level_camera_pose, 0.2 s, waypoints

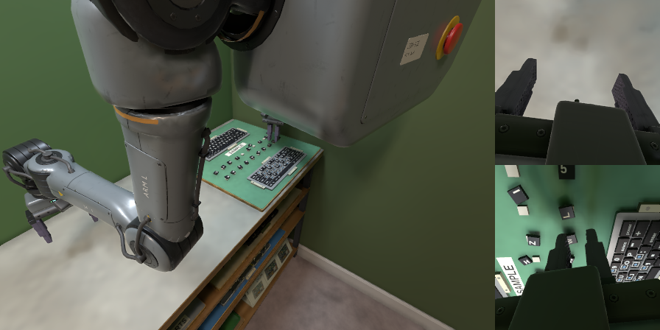R 116 550 975, -2 99 -10, 91 -2 -42, 22. L -453 502 430, 0 100 0, 76 0 65, 94. Base. Camera 606, 0 58 81, 100 0 0
R529638494498599490591498458022 L387625357500600500576500565094 B500500500

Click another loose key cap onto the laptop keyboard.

R525638504497599486594498466022
